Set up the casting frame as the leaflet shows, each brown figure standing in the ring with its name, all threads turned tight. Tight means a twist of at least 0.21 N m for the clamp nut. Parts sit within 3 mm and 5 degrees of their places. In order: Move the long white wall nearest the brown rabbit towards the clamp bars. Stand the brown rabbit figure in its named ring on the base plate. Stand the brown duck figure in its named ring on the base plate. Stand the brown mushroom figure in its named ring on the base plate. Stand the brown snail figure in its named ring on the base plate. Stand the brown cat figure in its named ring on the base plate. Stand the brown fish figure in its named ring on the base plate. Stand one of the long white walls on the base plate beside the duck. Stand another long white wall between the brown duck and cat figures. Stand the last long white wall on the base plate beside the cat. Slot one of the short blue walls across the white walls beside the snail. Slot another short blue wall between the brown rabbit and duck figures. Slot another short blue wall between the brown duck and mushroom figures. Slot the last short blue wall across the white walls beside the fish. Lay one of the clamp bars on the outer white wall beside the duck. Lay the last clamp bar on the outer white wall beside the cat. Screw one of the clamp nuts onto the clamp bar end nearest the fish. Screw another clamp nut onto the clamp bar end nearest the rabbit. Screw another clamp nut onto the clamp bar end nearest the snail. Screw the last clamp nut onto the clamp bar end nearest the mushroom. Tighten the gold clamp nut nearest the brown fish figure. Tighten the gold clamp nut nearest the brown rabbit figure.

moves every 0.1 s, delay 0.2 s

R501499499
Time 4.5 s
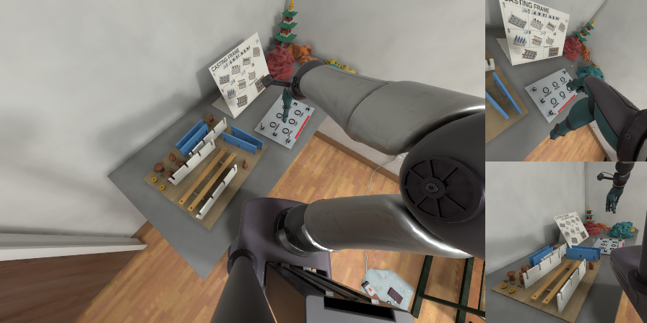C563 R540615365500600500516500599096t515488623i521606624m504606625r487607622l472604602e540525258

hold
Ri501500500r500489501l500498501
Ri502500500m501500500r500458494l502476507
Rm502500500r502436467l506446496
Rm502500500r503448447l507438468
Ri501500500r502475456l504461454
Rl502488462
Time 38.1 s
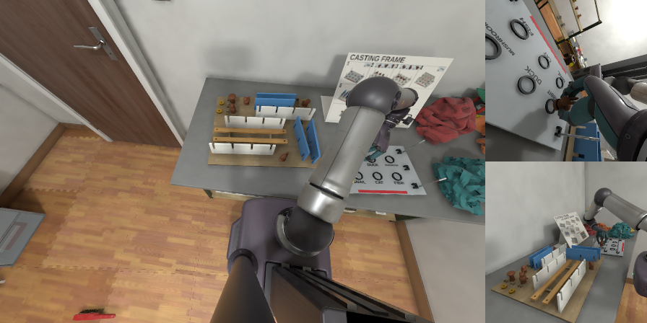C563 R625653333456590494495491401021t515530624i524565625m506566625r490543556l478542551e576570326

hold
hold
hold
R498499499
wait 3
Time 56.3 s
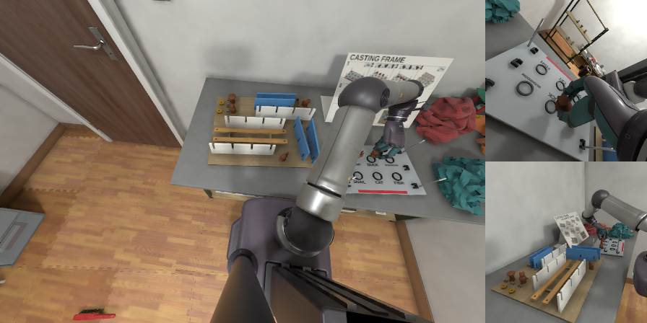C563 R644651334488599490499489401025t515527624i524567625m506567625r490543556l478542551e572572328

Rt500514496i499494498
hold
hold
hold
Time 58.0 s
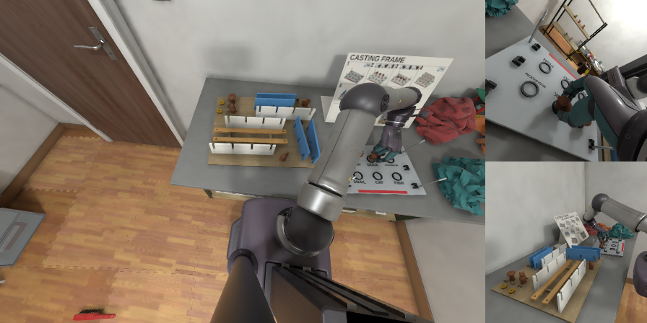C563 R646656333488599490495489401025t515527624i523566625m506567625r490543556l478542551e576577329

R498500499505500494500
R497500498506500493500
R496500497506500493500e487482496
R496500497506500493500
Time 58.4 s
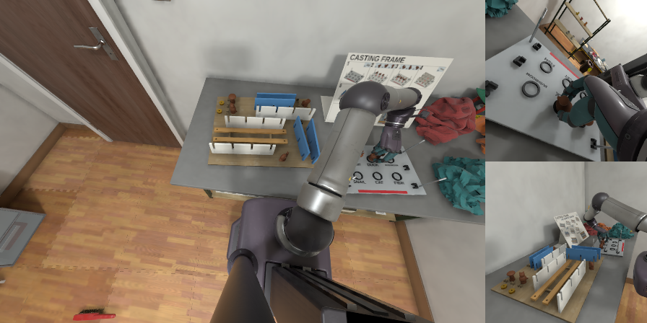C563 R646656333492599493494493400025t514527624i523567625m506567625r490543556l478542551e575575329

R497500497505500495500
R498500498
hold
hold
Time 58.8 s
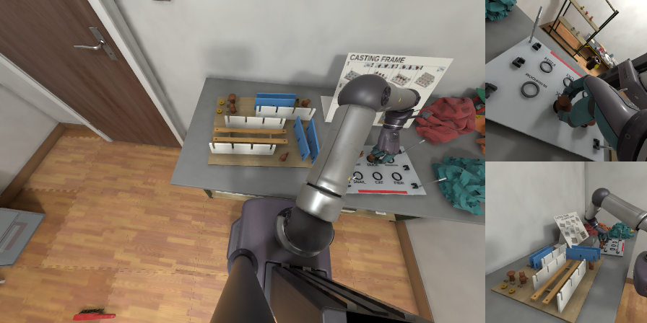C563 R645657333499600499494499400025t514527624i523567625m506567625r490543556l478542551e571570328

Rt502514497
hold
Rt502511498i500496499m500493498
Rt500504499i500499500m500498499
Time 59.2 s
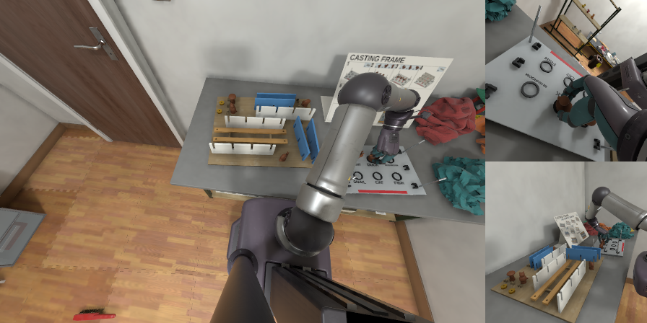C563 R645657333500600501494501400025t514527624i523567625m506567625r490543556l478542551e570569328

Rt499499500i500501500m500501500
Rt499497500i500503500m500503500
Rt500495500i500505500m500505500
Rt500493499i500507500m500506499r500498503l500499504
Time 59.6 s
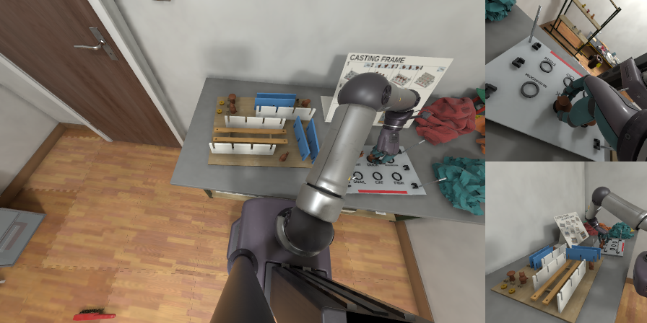C563 R645657333500600501494501400027t515526625i524567625m506568625r490543556l478542551e570569328

Rt501495500i500504501m500504500r500499503l500499503
Ri500502500r500498506l501498506
Rt501500500r500499503l500500503
Rt500501500l500500503
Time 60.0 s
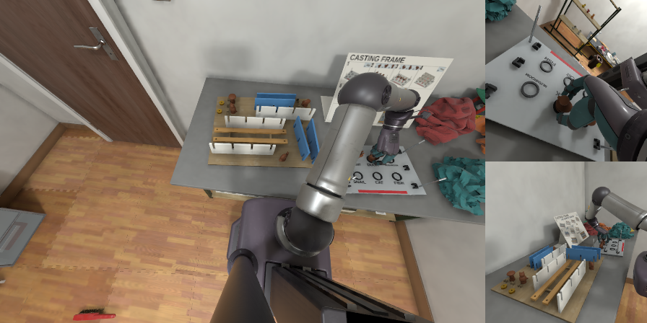C563 R645657333500600501494501400039t514520624i524574625m506574625r490542558l478541553e570569328

Rr500500502l500500502
hold
Rr500500502
Rr500500502l500500501
Rr500500502
Rr500500502
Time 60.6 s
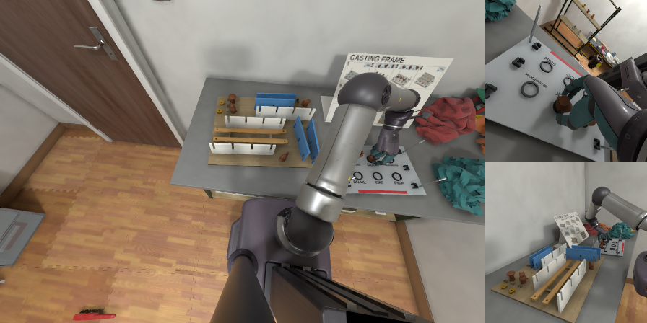C563 R645657333500600501494501400039t515520624i524574625m506574625r490541564l478540558e570569328

hold
R500498499r500499501l501499501
R499493500
R497485501500498500500
R489469505500494500500
R479454510500489500500
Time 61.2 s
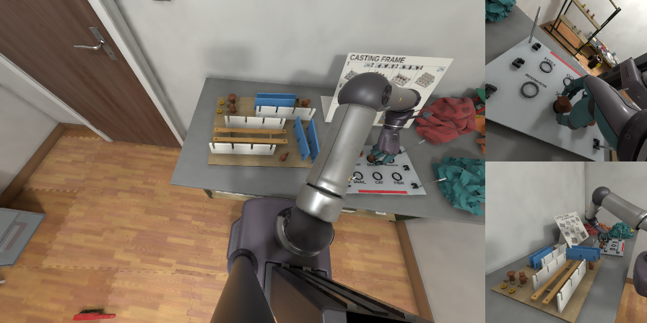C563 R645656333500600501494501400039t515520624i524574625m506574625r490540566l479539560e570569327

R463444519500480499500
R448445528500472500500
R434459535500464500500
R426475539499460500500t500494500i500506500m500506500
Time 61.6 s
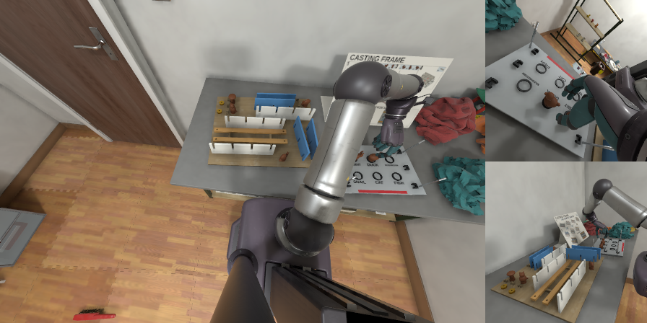C563 R638642337500600501508501400039t515520624i524574625m506574625r490540566l479539560e563561325

R422488541499458500500t500492500i500508500m500508500
R421495542499457500500
R421499543500457500500m500503500
R421500543500456500500
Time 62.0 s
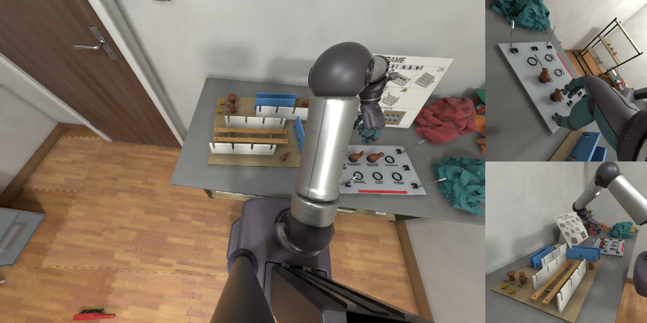C563 R616634350500600500549500413051t515514625i524580625m506581625r490540566l479539560e543549318

R420500543500456500500
R420500542500456500500e473487475
R420500542500457500500
R421500542500457501500
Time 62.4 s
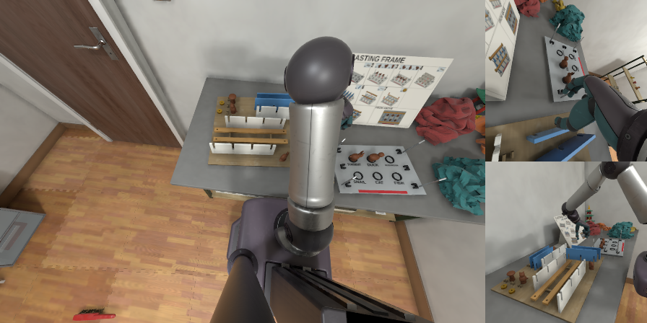C563 R591634364500600500583500445055t515512624i524582625m506582625r490540566l479539560e529543310

R421500542500456501500
R421500542500456500500
R420499542500456500500
R420499542501457500500
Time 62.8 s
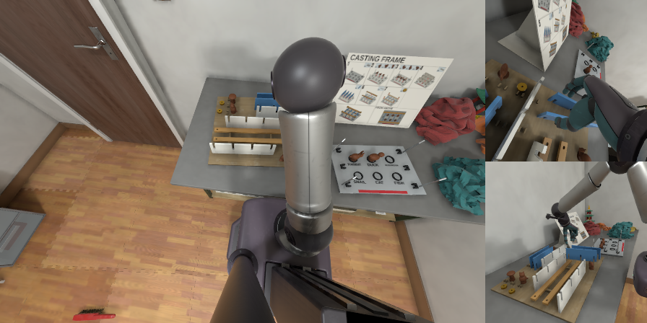C563 R567634378500600499599500489055t515512624i524582625m506582625r490540566l479539560e522540304

R421499542501457501500
R421500542501456501500
R422500542500456501500
R421500543500456500500
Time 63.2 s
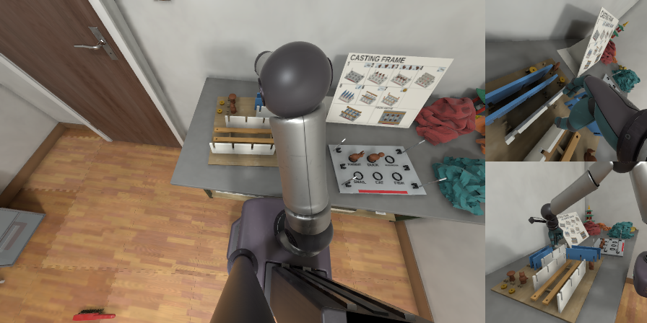C563 R542634393500600499593500536055t515512624i524582625m506582625r490540566l479539560e517540302

R421499543500457500500
R422500543501457501500
R424505542501457501500
R427512540501458501500
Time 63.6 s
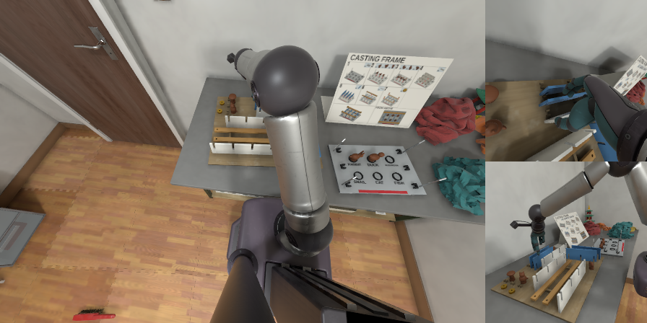C563 R517635407501600498566500575055t515512624i524582625m506582625r490540566l479539560e515543305

R436524535501463501500
R447533529501470501500
R464532520501479501500
R479525513501488501500
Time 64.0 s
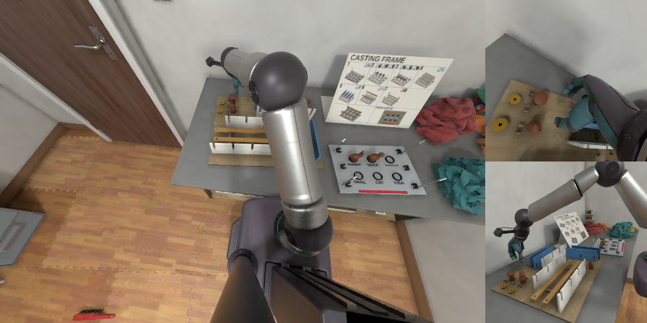C563 R494639419501600499527501596055t515512624i524582625m506582625r490540566l479539560e515550314

R491514506501494501500
hold
hold
hold
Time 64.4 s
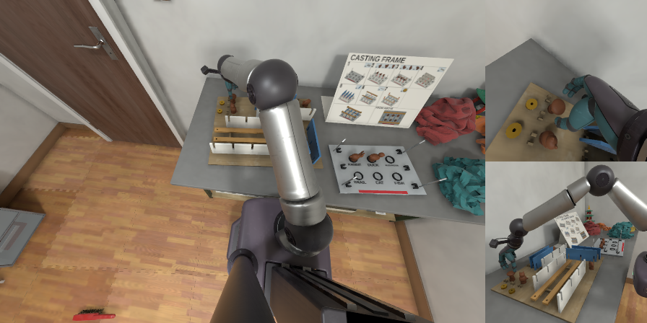C563 R487647424501600500513500599055t515512624i524582625m506582625r490540566l479539560e514557320

hold
hold
hold
hold
R502499499
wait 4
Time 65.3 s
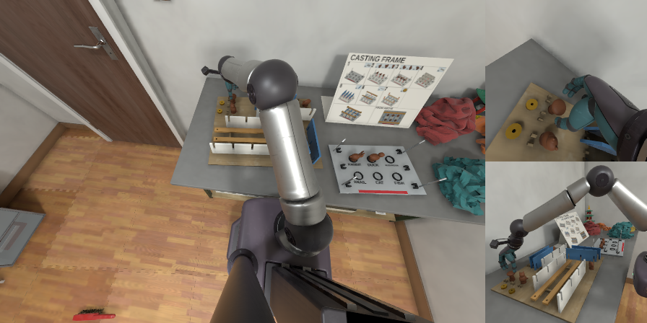C563 R487647424501600500513500599055t515512624i524582625m506582625r490540566l479539560e514557321

hold
R502502499
R502505499
R502512499500500501500
R502518499
R501523499
R501524499
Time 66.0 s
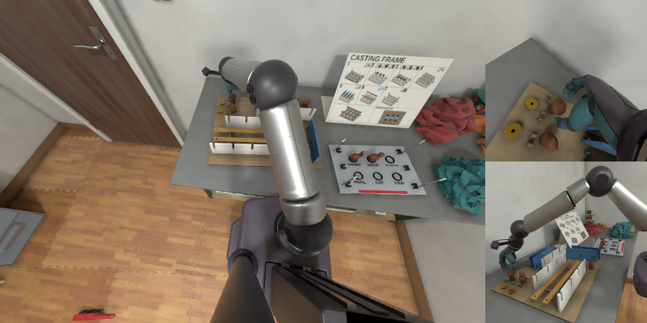C563 R487649424500600500513500599055t515512624i524582625m506582625r490540566l479539560e514558321

R500520498
R500514498
hold
R501502499
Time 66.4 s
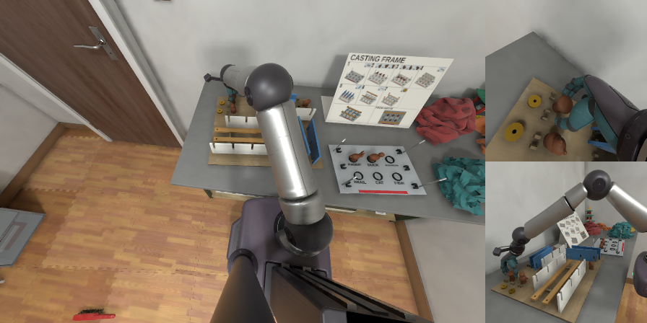C563 R487656424500600500513500599055t515512624i524582625m506582625r490540566l479539560e513561323

hold
Rt500506500i500495500m500495500
hold
Ri500495500m500495500
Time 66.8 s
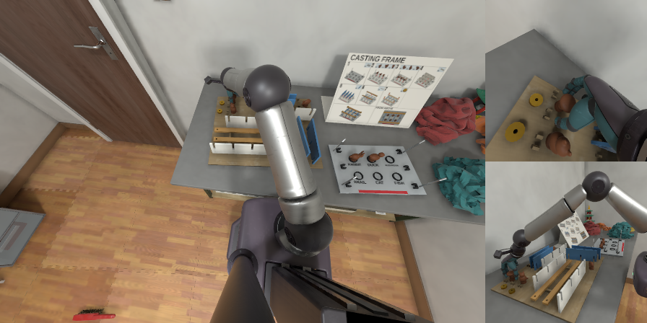C563 R487658424500600500513500599055t515512624i524582625m506582625r490540566l479539560e512561323

Rt500504500i500495500m500495500
Rt500504500i500496500m500495500
Rt500504500i500496500m500495500
Rt500504500i500496500m500495500
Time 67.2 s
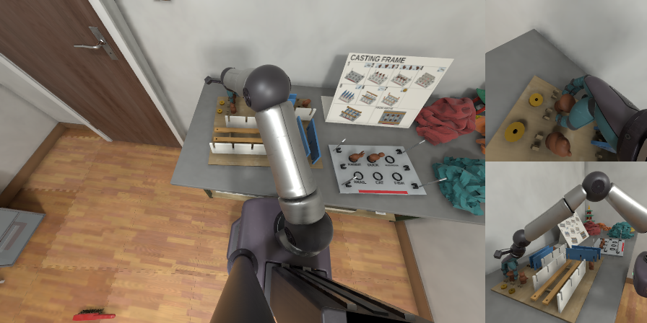C563 R487658424500600500513500599043t515518625i524576625m506576625r490540566l479539560e512562324

Rt500504500i500496500m500495500
Rt500504500i500496500m500495500
Rt500505500i500496500m500495500
Rt500505500i500496500m500495500
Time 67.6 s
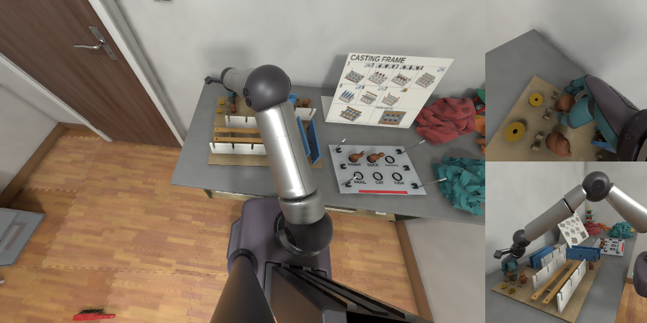C563 R487658424500600500513500599033t515523625i524571625m506570625r490540566l479539560e512562324

Rt500505500i500496500m500495500
Rt500505500i500496500m500495500
Rt500505500i500496500m500495500
Rt500500499i500496500m500500499
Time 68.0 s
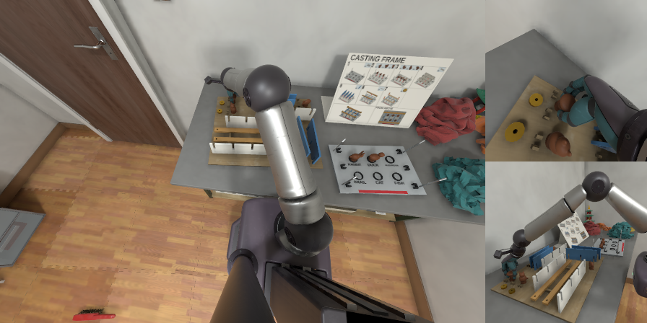C563 R487658424500600500513500599022t515528625i524566625m506564626r490540566l479539560e512562324

Rt500504499i500499500m500497499
Rt500510497i499497499m500495498r500501498l500501498
Rt501514496i499496498m500494497r500500497l501500497
Rt501510498m500495498
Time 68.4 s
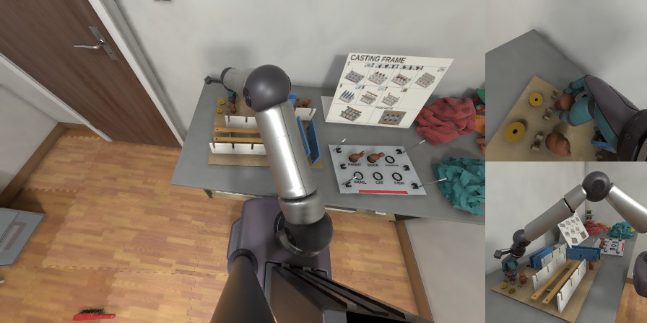C563 R487658424500600500513500599019t515529624i524563626m506562625r490540566l479539560e512561324

Ri499495499m500495498r500500497l501500497
Rr500500497
Rt501509498m500494498l500500498
Ri499494498r500500497l500500498
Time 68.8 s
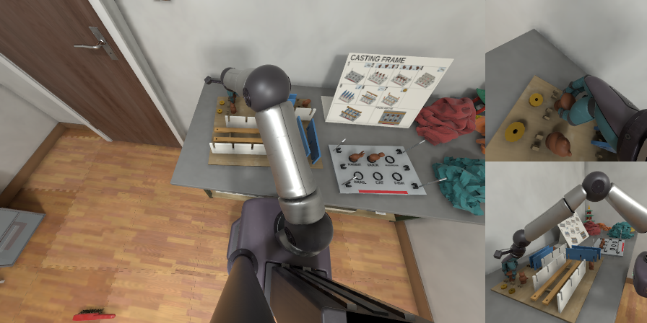C563 R487658424500600500513500599015t515532624i524564625m506561625r490540563l479539557e512562324

Rl500500498
Rt501510497r500501497l500501498
Rl500501498
Rr500501498
Rt501510497i499494498l500501499
Rm500494497r499501499l500501499
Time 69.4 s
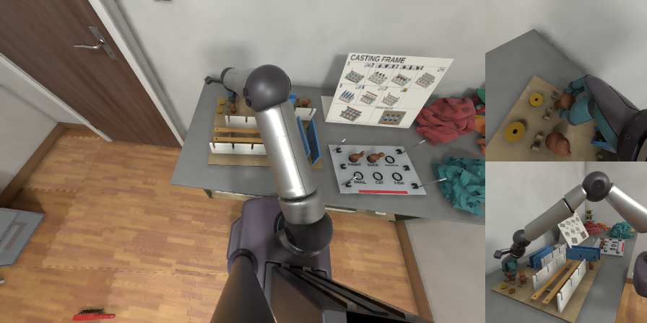C563 R487658424500600500513500599015t516532624i524564625m506561625r491541558l479540552e512561324

Rt501511497
Ri499493499r499501499l500501499
Rr500501499
hold
Rt501512497i499493498r500501499
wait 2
R503493498
R508484495
R520467490
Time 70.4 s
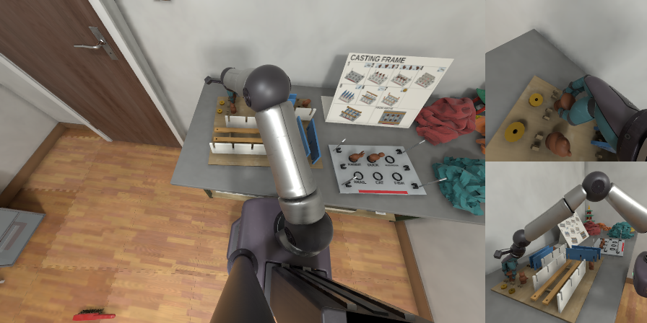C563 R487658424500600500513500599015t516532624i524563625m506561625r490543556l478542551e512562324

R534451482501499499500e529462478
R552442474
R565442466
R575457461501499498500
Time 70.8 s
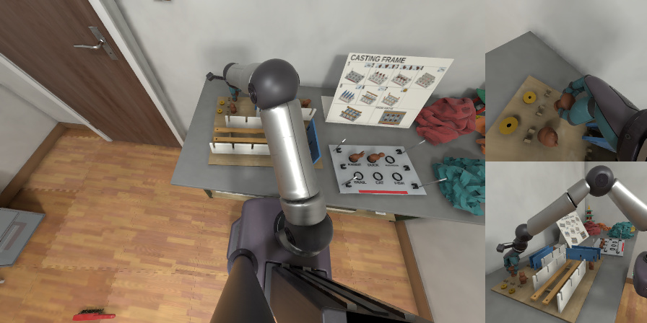C564 R492651422500600500513500599015t516532624i524563625m506561625r490543556l478542551e516555320

R580473458
R582488457501499498500
R583495457501499498500
R583498457
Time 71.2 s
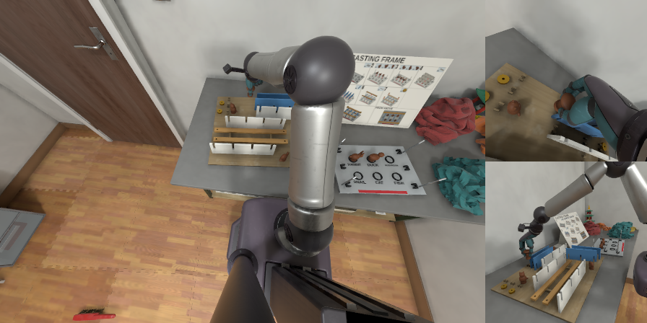C563 R513636411502600502511498599015t516532624i524563625m506561625r490543556l478542551e530540307

R583498457501499498500
R583499457
R583499457501498498500
R583499457
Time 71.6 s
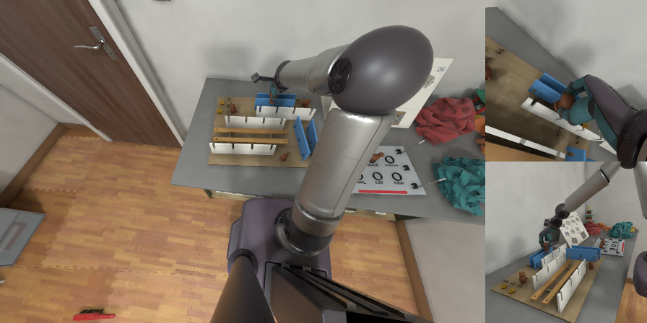C563 R539635397503600503510497599015t516532624i524563625m506561625r490543556l478542551e542533295

R583499457501499498500e541495465
R583499457501499498500e538498465
R584499456501499498500e536500466
R584499457501499498500e537502466
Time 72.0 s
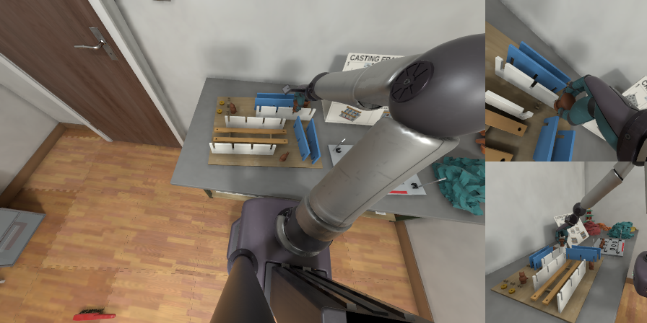C563 R565635384505600504509495600015t516532624i524563625m506561625r490543556l478542551e556530284

R584499457502499498500e540505465
R584499457e542509463
R584499457502498498500e542512462
R584499456e541515462
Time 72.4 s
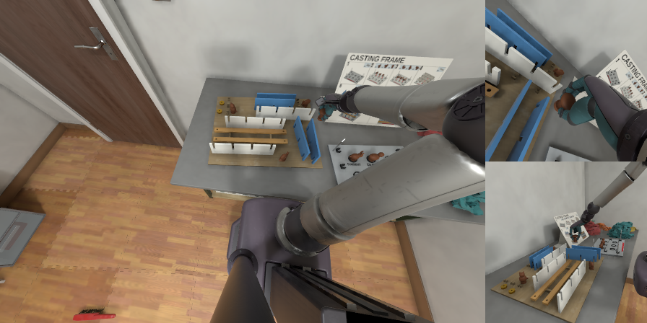C563 R590635371507600505508494600015t516532624i524563625m506561625r490543556l478542551e567530274

R583499456501499498500
R583499456501499498500
R583499457501499498500
R583501457502499498500
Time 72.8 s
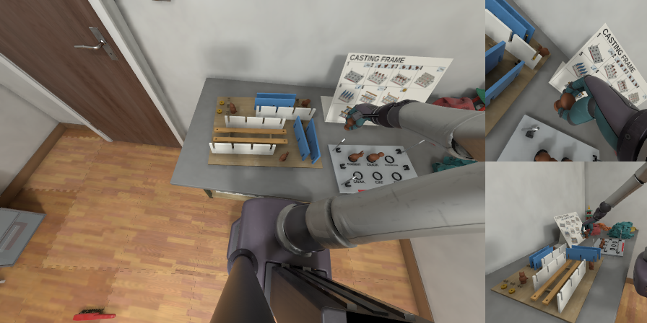C563 R616635357508599507506492600015t516532624i524563625m506561625r490543556l478542551e580535262

R582505457502499498500
R578518458
R572531461501499498500
R558543469
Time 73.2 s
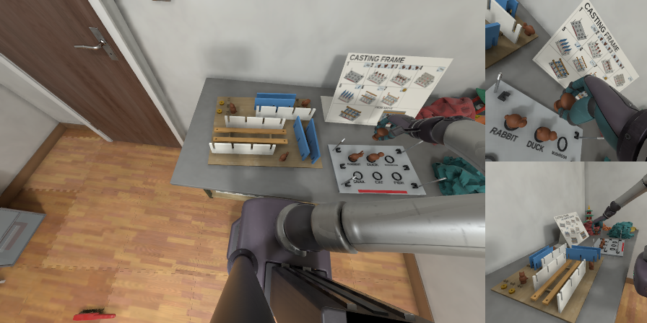C563 R642635344510599509505491599015t516532624i524563625m506561625r490543556l478542551e591542252

R543547477
R525539486
R512528492
R504515496
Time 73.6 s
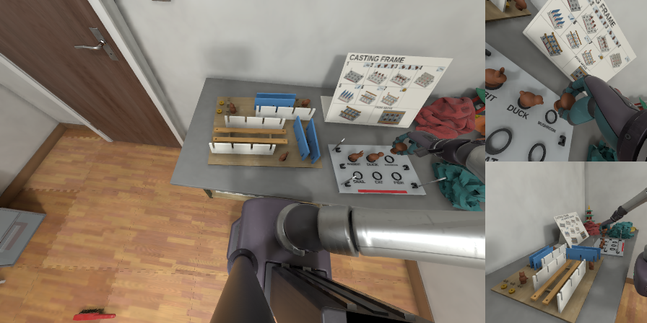C563 R662646333511599510503490599015t516532624i524563625m506561625r490543556l478542551e604554247

hold
hold
R499500500
hold
